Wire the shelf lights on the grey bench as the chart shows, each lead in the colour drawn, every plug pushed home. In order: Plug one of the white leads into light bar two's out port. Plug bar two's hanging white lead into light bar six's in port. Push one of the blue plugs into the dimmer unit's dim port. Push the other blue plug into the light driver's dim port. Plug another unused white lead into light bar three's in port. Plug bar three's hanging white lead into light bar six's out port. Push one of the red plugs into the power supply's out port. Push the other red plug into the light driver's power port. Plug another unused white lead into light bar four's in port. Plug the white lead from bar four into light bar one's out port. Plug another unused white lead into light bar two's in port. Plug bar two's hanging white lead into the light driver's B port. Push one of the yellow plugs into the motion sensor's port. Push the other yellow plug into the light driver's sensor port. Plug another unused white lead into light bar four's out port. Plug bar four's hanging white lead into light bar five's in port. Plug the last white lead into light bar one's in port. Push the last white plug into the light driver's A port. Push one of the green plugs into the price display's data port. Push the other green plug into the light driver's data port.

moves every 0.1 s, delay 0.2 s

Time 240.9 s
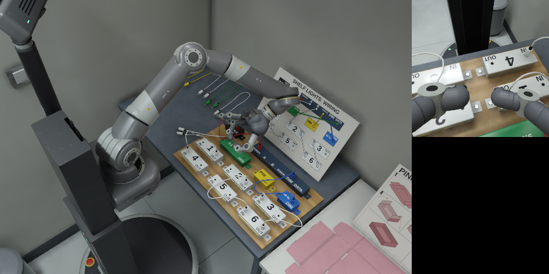C550 R523795492427562473466501594022t500476658i530624657m500522660r470625657e484709516

R500481500e501481500
R500481500e501481500
R500481500e501481500
R500481500e500481500
R500481500e500481500
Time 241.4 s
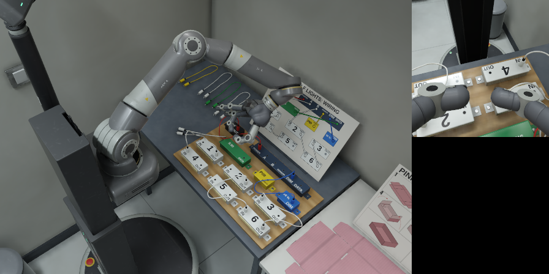C550 R523784492427562473466501594022t500476658i530624657m500522660r470625657e484698516

R500481500e500481500
R500480500e500480500
R500481500e500480500
R500481500e500481500
R500481500e500482500
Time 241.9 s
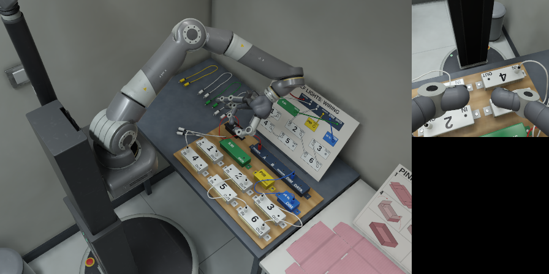C550 R523773493427562473466501594022t500476658i530624657m500522660r470625657e484687516

R500484500e501483501
R500490500e502488502
hold
R500500500
hold
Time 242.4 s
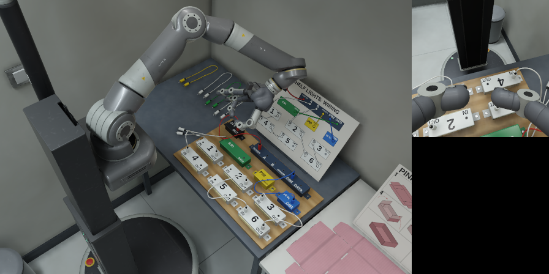C550 R523765493427562473466501594022t500476658i530624657m500522660r470625657e485679517

hold
hold
B498500500
B488500500
B473500500
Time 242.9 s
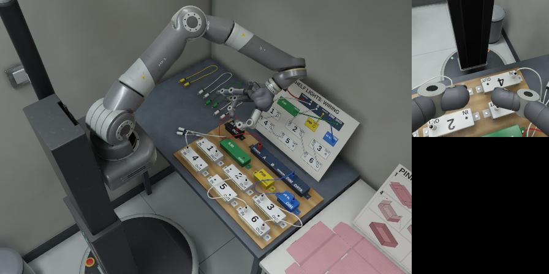C550 R523765493427562473466501594022t500476658i530624657m500522660r470625657e484679516

B459500499
B452500498
B452500499
B459500499
B472500499
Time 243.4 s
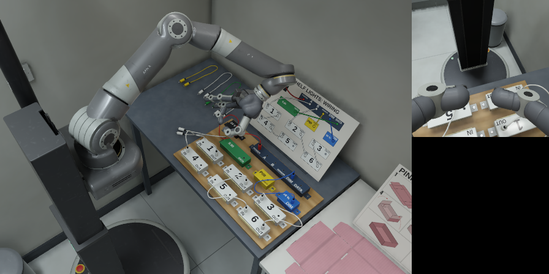C550 R508765480427562473467501594022t500476658i530624657m500522660r470625657e468679503

B488500500
B498500508
B501500521
B501500536
R497499500 B501500548
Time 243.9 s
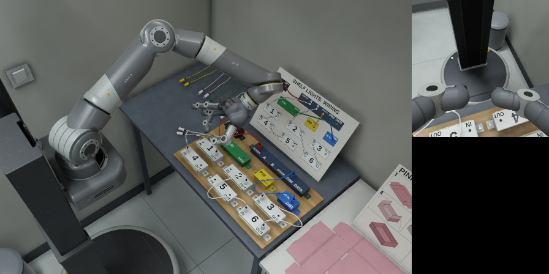C550 R500765476427562472465501594022t500476658i530624657m500522660r470625657e460679500

B502500558
R500500501 B503500565
R500499501 B502500570
B502500571
B502500569
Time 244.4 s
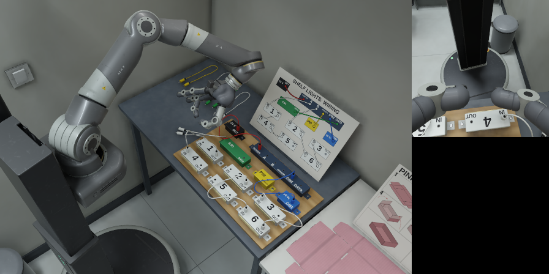C550 R487765499434562457446501584022t500476658i530624657m500522660r470625657e442679515

B502500564
B502500557
R500500499 B501500547
B501500534
R501500499 B501500520
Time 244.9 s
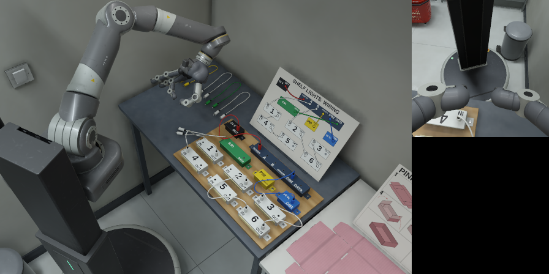C550 R467765521447562443427501569022t500476658i530624657m500522660r470625657e420679525

B502500508
R502500499 B510500505
B523500511
B537501519
B547501525
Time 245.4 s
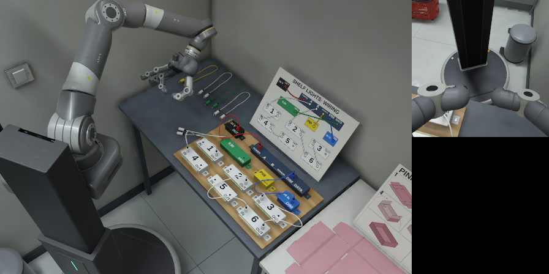C550 R463765527451563440423501564022t500476658i530624657m500522660r470625657e418679531

R499500502 B554501528
B557502530
B557502530
B551501525
B542501521
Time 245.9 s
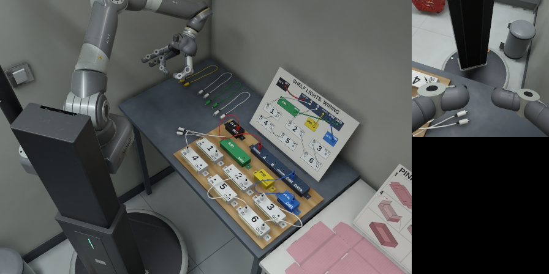C550 R461765562457562435417501556022t500476658i530624657m500522660r470625657e416679561

B531501516
B517500508
B505500498
B501500488
B502500476
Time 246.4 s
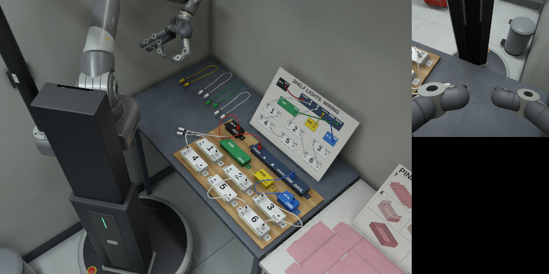C550 R459765583461562432414502551022t500476658i530624657m500522660r470625657e414679576

R501501501 B504500464
R502501501 B506500454
B507500445
B508500437
B509500430
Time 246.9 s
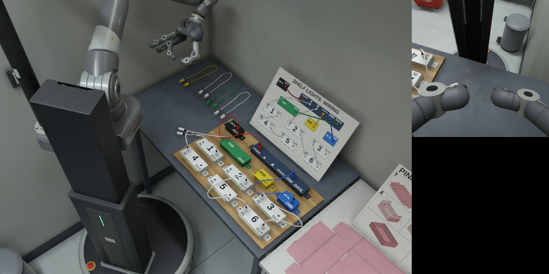C550 R473765576453562438421501561022t500476658i530624657m500522660r470625657e430679576

R501500500 B510500427
R501500499 B510500425
B510500425
B509500427
B509500432
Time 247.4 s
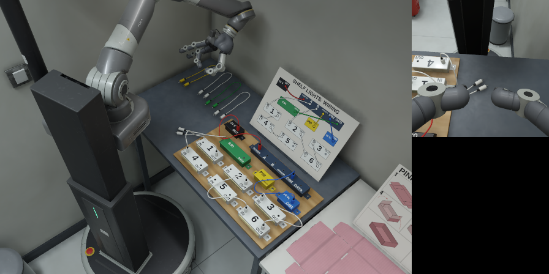C550 R500765559438562453441501580022t500476658i530624657m500522660r470625657e459680570

B508500439
B507500447
B506500457
B504500468
R499500501 B503500480
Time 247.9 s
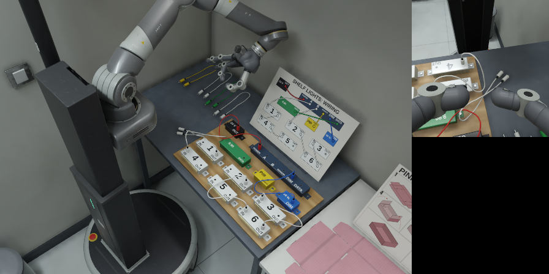C550 R519765538428562469461501592022t500476658i530624657m500522660r470625657e480679560

B501500492
R499500502
hold
hold
hold
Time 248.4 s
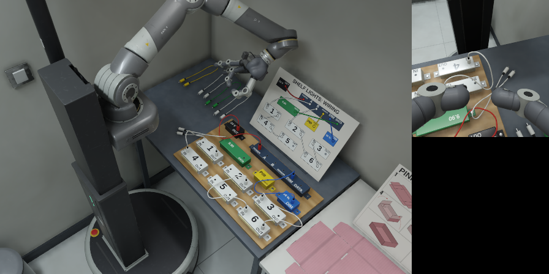C550 R522765534427562473466501594022t500476658i530624657m500522660r470625657e483679557

hold
hold
R499502503503497501500
R498505506506494501500
R496507509508492501500
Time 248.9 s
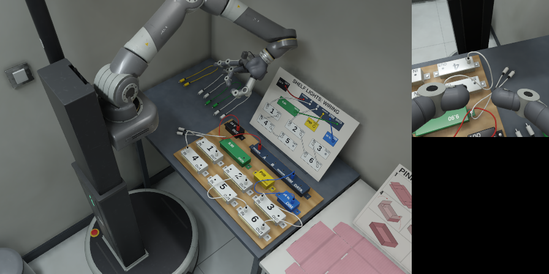C550 R522766534427562472464499593022t500476658i530624657m500522660r470625657e483680558

R495508512510490502500
R494509514512488503500
R495511514512487503500
R494511514512486503500
R494510514512486503500
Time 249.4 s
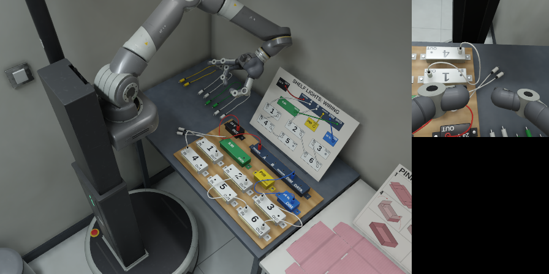C550 R519771541430565471447480582022t500476658i530624657m500522660r470625657e480680561

R494510514512487502500
R495511514512487503500
R495510514512487503500
R495510514512487503500
R494510514511486503500
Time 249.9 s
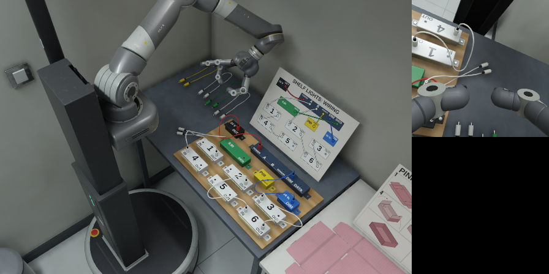C550 R516777549434568468430459558022t500476658i530624657m500522660r470625657e476681564

R494511514511486503500
R494511514511486503500
R494510514511486503500
R494510514511486504500
R495510514510486504500
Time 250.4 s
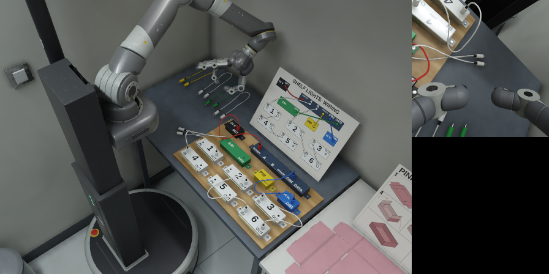C550 R513783557439571466421445527022t500476658i530624657m500522660r470625657e472682568

R495511514510486504500
R494511514511485504500
R494510514511485503500
R494510514510486504500
R495510514509486504500
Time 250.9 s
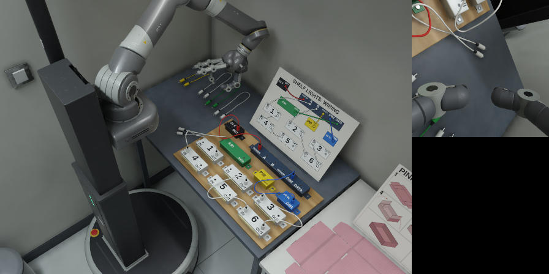C550 R510789565443574464423437491022t500476658i530624657m500522660r470625657e469683570

R495510514509485504500
R494510514509485504500
R494511514509485504500
R495511514509485504500
R494510514509485505500
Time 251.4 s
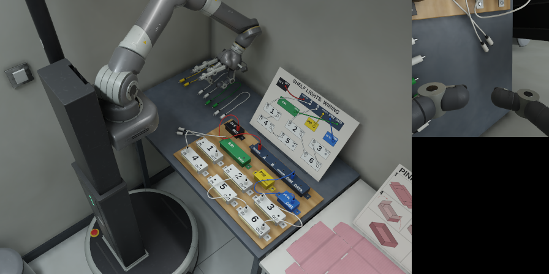C550 R507795572448576461436435459022t500476658i530624657m500522660r470625657e467686573

R494510514509485505500
R495510514509485504500
R494511514508485504500
R494511514508485505500
R495511514508484505500
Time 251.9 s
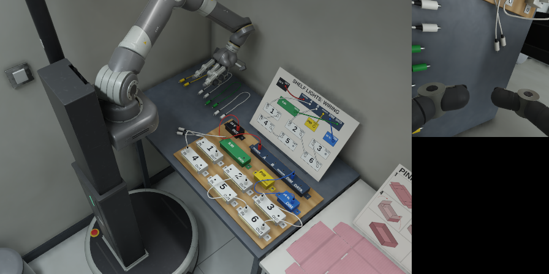C550 R504801580453578459459439432022t500476658i530624657m500522660r470625657e465688575

R495510514508484505500
R494510514507485505500
R494510514507485505500
R494511514508484505500
R495510514508484505500
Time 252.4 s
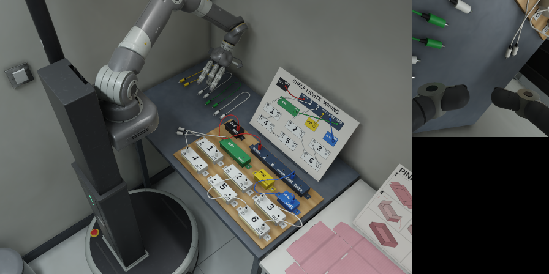C550 R501807588457579456489447416022t500476658i530624657m500522660r470625657e463693578

R494510514507484506500
R494511514506485506500
R495511514506485505500
R494511514506484505500
R494510513506484506500
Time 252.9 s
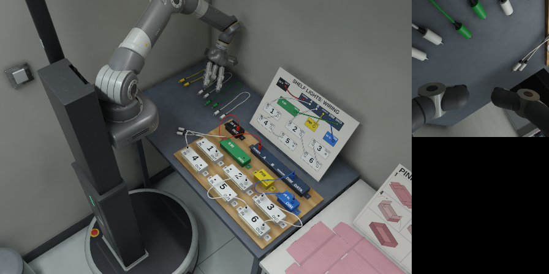C550 R499813596462580454521459411022t500476658i530624657m500522660r470625657e462698580

R494510514506484506500
R495511514506484506500
R494511514506484506500
R494510514506484506500
R494510513505484506500
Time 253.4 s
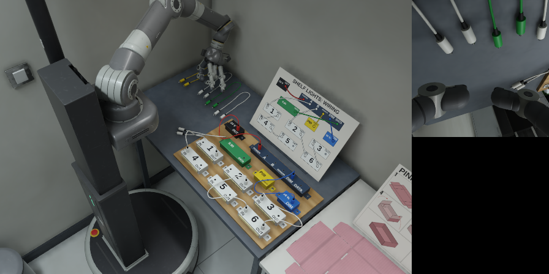C550 R495819604467581452553474419022t500476658i530624657m500522660r470625657e461704582

R495510513504485506500
R495512512504487505500
R497514508503491504500
R498515504502494502500
R500510502
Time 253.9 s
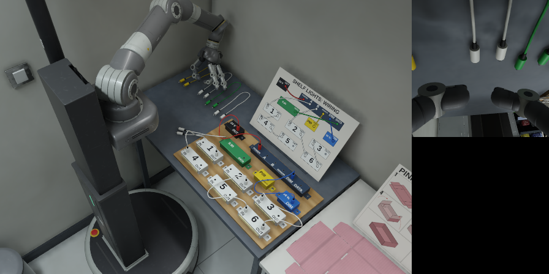C550 R493825611471582450575486435022t500476658i530624657m500522660r470625657e460712584

hold
hold
hold
R502506499500501500500
R503513498
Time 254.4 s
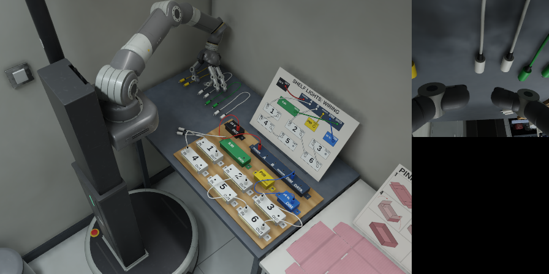C550 R493828611472582450576487436022t500476658i530624657m500522660r470625657e460714584

R503518497500501500500
R502520498
R501518500
R500514500
R500508500
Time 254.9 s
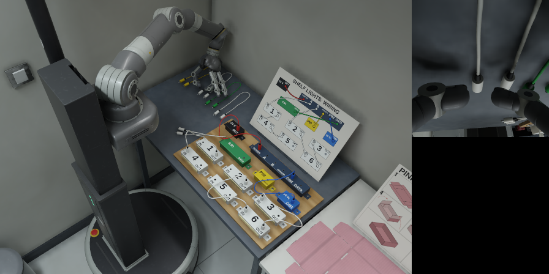C550 R494837610472582450575487435022t500476658i530624657m500522660r470625657e463722583

hold
hold
hold
hold
R500501500500501500500t500504501m500496500
Rt500505500m500495500
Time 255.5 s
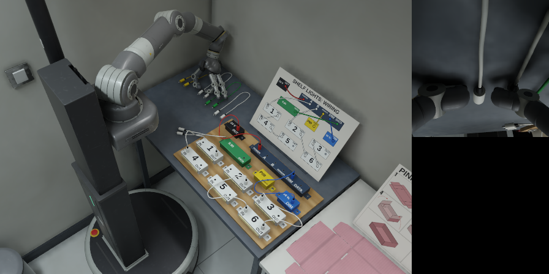C550 R494839610472582451575487435022t500476658i530624657m500522660r470625657e463724583

R500501499500500500500m500495500
Rt500504500m500495500
Rm500495500
Rt500503501m500495500
Rt500503500m500495500
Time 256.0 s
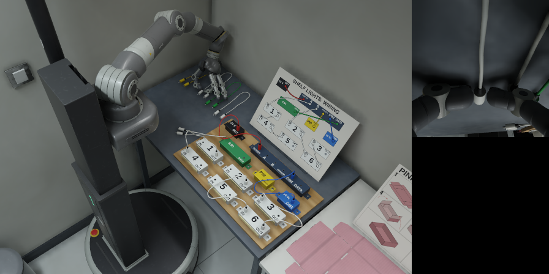C550 R494839610471582451575488435010t500482658i530624657m500515660r470625657e463724583

Rt500499500m500499499
Rt500501498i500498502m500495496r500497502
Rt500503498i500495504m500494496r500495504
Ri500495505m500494498r500495505
Ri500494505m500493498r500495504
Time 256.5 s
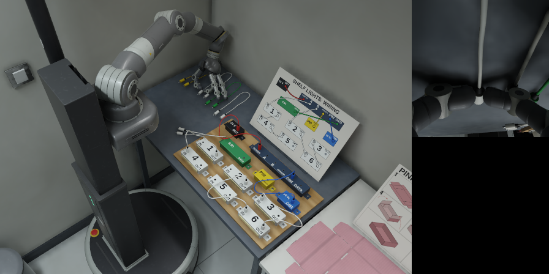C550 R494839610471582451575487435007t500482657i530624658m500512660r470623658e463724583

Rt500504498i500493506m500493497r500493505
Rt500505498i500496503m500492496r500495504
Ri500495504m500491495r500495503
Rt500506497i500496503r500496503
Ri500495504m500490495
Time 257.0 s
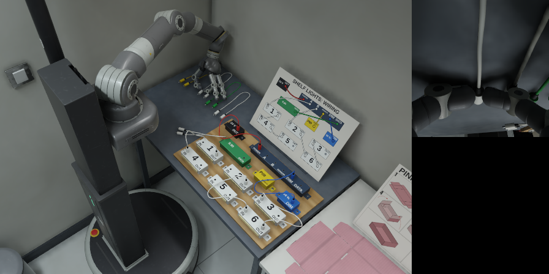C550 R494839610472582451575487435006t500482658i530619662m500512660r470615665e463724583

Rt500507497m500489494
R500499500t500508496m500488493r500499501
R500496500i500496503r500498501
R499490500t500509495m500487492
R500483500i500497502m500486492r500497501
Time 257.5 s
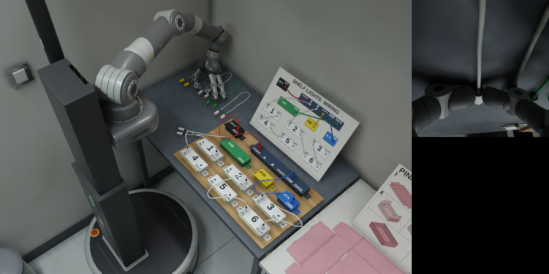C550 R494839610472582451575487435006t500483658i530617664m500512660r470611668e462723583

R500479500i500496503m500485492r500496502
R500480500t500508496i500493505m500487493r500493504
R500484500i500492505r500494504
R500491500r500493504
Ri500495503r500493504
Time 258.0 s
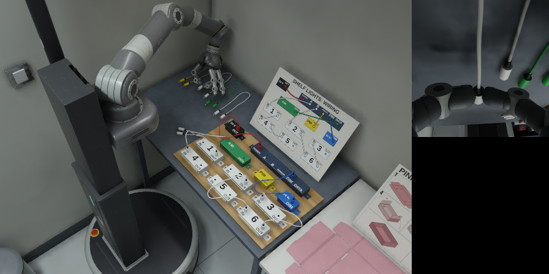C550 R494829610472583451575487435006t500483658i530610669m500512661r470604671e461714584

Ri500495503r500493503
hold
hold
R501495499500501499500
R501489499500502497500
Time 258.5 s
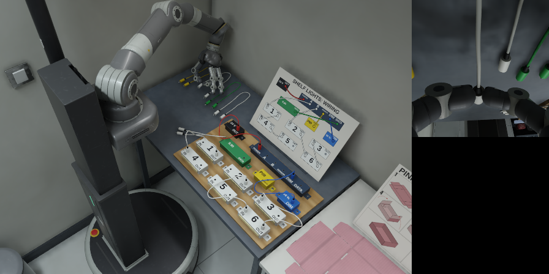C550 R494828610471582451575487435006t500483658i530602674m500512661r470595676e461714584

R500483498501503494500
R500480498501504493500
R500477499501504493500t500509495i500499500m500486492
R502476498501505492500t500510494m500484490
R501471497501506490500t500512493i500498501m500481488
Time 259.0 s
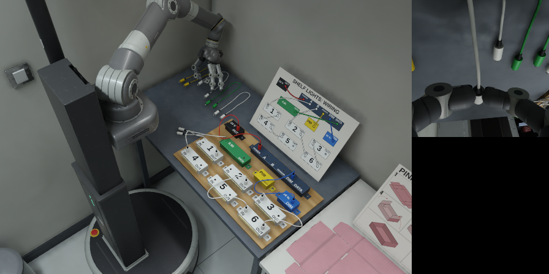C550 R494820610476585453570482431006t500483658i530601674m500512661r470595676e455702584

R501466497501506489500t500514492i500497501m500479487
R501460497502507488500t500515491m500477485
R502456496503509486500t500516490i500497501m500475483
R502453496504510485500i500497501
R501452496504510485500
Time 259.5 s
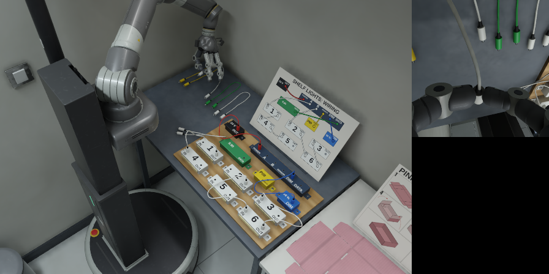C550 R496802608489591459555471422006t500483659i530597675m500512661r470595676e441681580

R501452496504510486500
R502452496504510486500
R502453496505510486500
R502453496506510486500
R502452496506510486500
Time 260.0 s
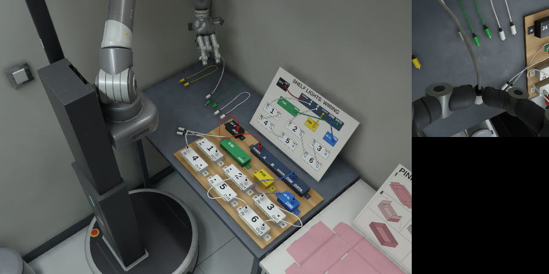C550 R497775606508595468529467410006t500483659i530594676m500512661r470595676e425661569

R502453495506511487500
R502454495507511487500e470485480
R502454495507511487500e464492484
R502455494507511488500e466495486
R503458491506512489500e470498488
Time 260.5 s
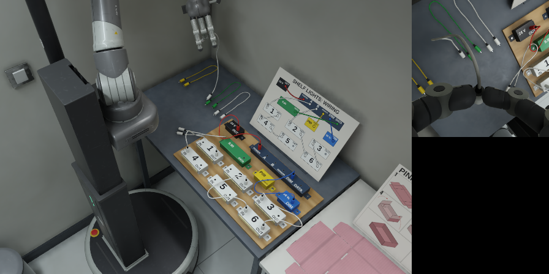C550 R499749604527594478501477403006t500483659i530594676m500512661r470595676e408650556

R504463487506513491500e474502491
R504467485506514493500e480500492
R505471483505514494500e488498492
R506475481504514495500e492497492
R506478478503515497500
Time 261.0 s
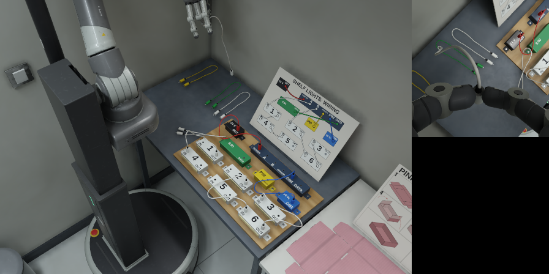C550 R500727598538591482474492404006t500483659i530594676m500512661r470595676e396648550

R506479476503517498500
R506484472502517499500
R507489469501518500500
R508493468500519501500
R508496467499518502500
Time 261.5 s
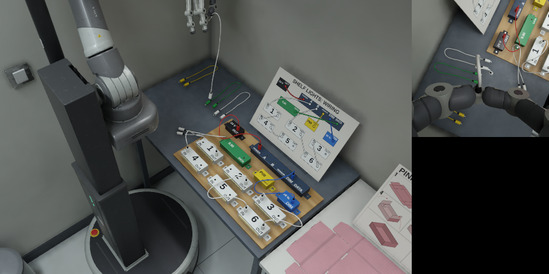C550 R503716584536590477446500416006t500483659i530594676m500512661r470595676e395647548

R508497466498518502500
R507498466498518502500t500515490m500477484r500499501
R508498466497518501500t500516490m500476484e513501508
R508497466497519500500t500514491m500478486
R508497466496519500500t500511493i500498501m500483489r500498501
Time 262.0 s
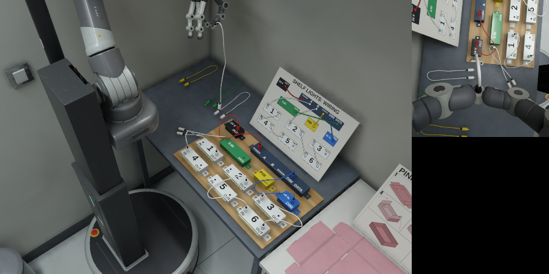C550 R507714565523591465420497440006t500483659i530594676m500512661r470595676e401648551

R507497466496518500500t500509494i500497501m500486492r500498501
R507497466496517499500t500508495i500498501m500487493
R507498465495518499500i500501500r500500499
R506498462495518498500r500501499
R506498461496518498500r500502499
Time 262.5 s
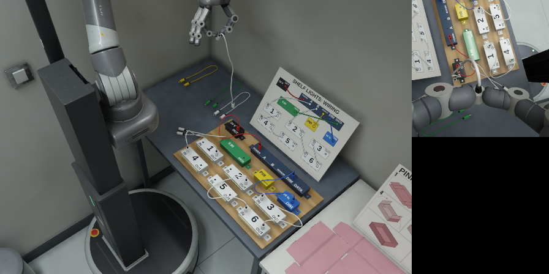C550 R510712545509588453404495473006t500483659i530592677m500512661r470592677e409651558

R504497459496518498500e517503506
R504497456496517497500e517502504
R503498455497516497500
R501498455498516497500
R500498453498516497500
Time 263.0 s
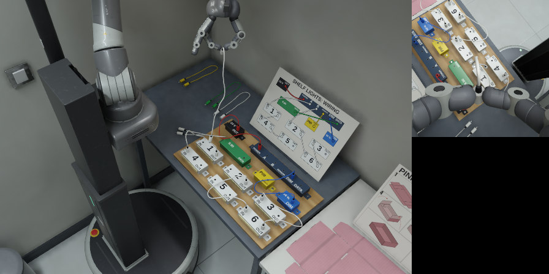C550 R513711522495584446400499507006t500483659i530594677m500512661r470594676e418652561

R499499450499516497500
R498499448500516497500t500509495m500486492e523495494
R497498446500516497500t500510494m500484490e525493491
R495498446501515498500t500512492m500481488e527493489
R494499447501514498500t500513491m500479486e528492486
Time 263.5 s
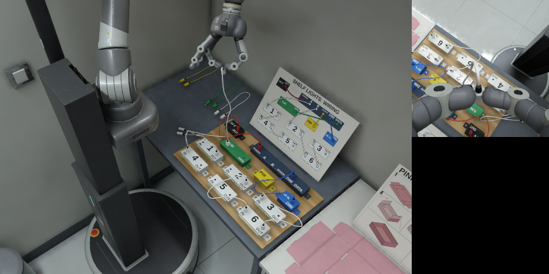C550 R512710494482584449408504538006t500483659i530594677m500512661r470594676e431651559

R495499446501514498500t500515490m500477484e530492483
R494499446501515499500t500516489m500475482e533491479
R494500445501515499500
R495501446502514498500
R495502449501514498500
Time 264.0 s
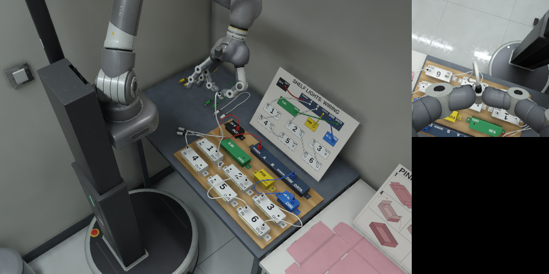C550 R508710464470586459423504564006t500483659i530594677m500512661r470594676e449646547

R494504451500515498500
R495508454500515498500
R496512457500515498500e532502469
R496515461500516497500
R496517465499516497500
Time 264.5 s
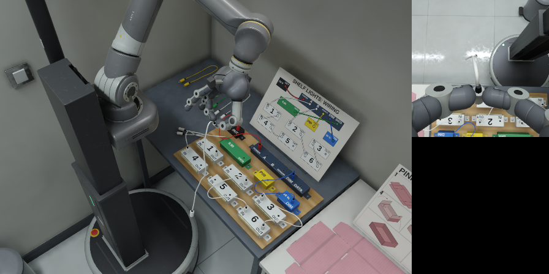C550 R504713437463588472445504584006t500483659i530594677m500512661r470594676e469645530

R497521471499516496500
R499526475499517495500
R499530479499517495500
R499533484499517495500
R499535489499517494500
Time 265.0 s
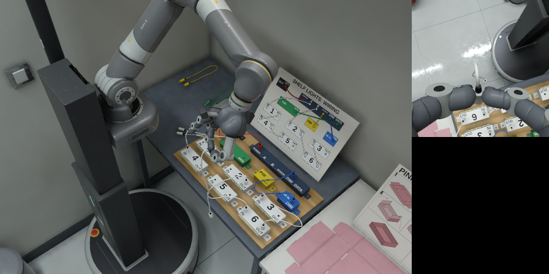C550 R502725419461591484476506597006t500483659i530594677m500512661r470594676e485651516

R499537493499517494500
R500540497500517494500
R500541500500517494500e509505484
R501541503501517494500e506503484
R502540506502517495500e510509486
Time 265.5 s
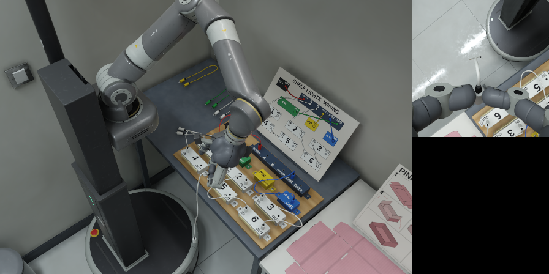C550 R501747415467594496511508599006t500483659i530594677m500512661r470594676e494657507

R504538511503517497500e512512488
R505537515504517499500
R505534518505516500500
R506532521506516501500
R508529526507515502500
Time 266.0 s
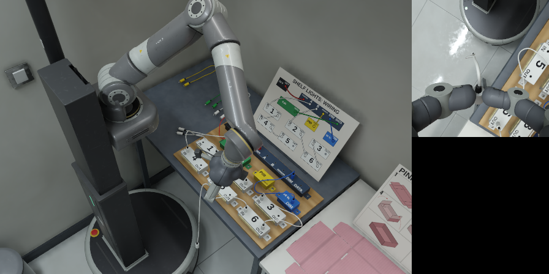C550 R503769421472595512543502590006t500483659i530594677m500512661r470594676e501664500

R510527530508514504500
R512525535509513506500
R511522536510512506500
R507513523507508504500
R502504508
